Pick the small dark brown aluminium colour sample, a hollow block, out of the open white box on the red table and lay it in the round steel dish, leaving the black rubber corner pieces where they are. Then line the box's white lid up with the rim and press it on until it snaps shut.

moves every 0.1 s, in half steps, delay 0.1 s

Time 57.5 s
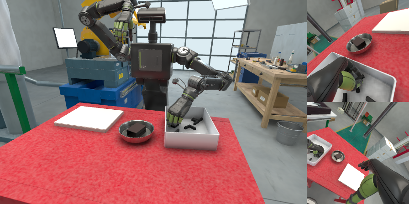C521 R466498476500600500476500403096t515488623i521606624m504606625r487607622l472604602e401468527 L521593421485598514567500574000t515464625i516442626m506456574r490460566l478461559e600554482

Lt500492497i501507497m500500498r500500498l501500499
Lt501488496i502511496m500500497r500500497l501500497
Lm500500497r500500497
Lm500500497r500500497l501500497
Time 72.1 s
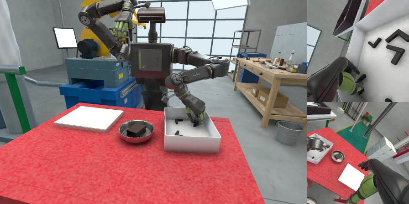C521 R466498476500600500476500403096t515488623i521606624m504606625r487607622l472604602e401468527 L550591422523594526426500567013t514473624i515434626m506456574r490460566l479461560e586531465

hold
hold
hold
Lt500495500i500505500
L499498503
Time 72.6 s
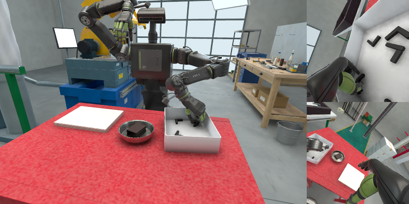C521 R466498476500600500476500403096t515488623i521606624m504606625r487607622l472604602e401468527 L550592422523594526426499567013t514473624i515434626m506456574r490460566l479461560e586531465

Lt500495500i500506500
Lt500496500i500506500
Lt501496500i501506500
Lt500496500i501506500
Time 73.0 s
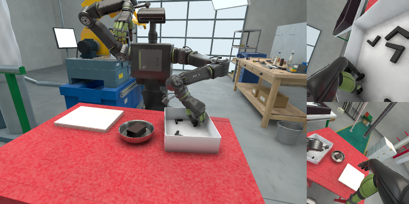C521 R466498476500600500476500403096t515488623i521606624m504606625r487607622l472604602e401468527 L550593423523594526426499567004t515467624i516440626m506456574r490460566l479461560e586531465

Lt500496500i501505500
Lt500497499i500505498
Lt501493497i501509496m500500498r500500498l500500498
Lt501490496i502510495m500500497r500500497
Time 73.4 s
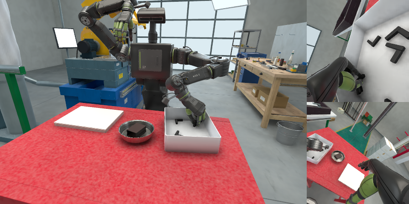C521 R466498476500600500476500403096t515488623i521606624m504606625r487607622l472604602e401468527 L550592422523594526426500567000t515465625i516444627m506456574r490460566l479461560e586531465

Lt501493498i501506498m500500497r500500497l501500497
Lt501495499i501504499m500500497r500500497
Lm500500497r500500497l500500498
Lm500500497l500499498
